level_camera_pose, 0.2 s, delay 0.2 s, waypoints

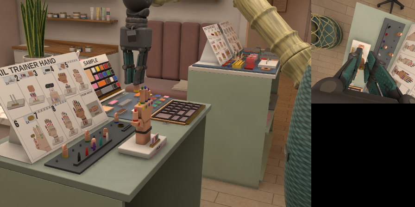R -58 233 976, -3 100 -8, -92 0 40, 16. Camera 481, 1 30 95, 100 -2 0
R486558494497600492408500540016

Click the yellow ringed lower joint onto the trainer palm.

R486565492496600492408500539000
